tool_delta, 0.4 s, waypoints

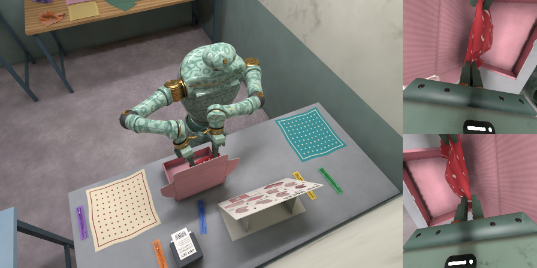R -32 992 483, 33 88 -34, 36 -45 -82, 11. L 74 995 536, 1 88 -47, -35 44 83, 2. Base. Camera 2039, 1 84 55, 100 -1 0

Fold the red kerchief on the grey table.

R494498525496500500495 L496500526504500501498 B500500500
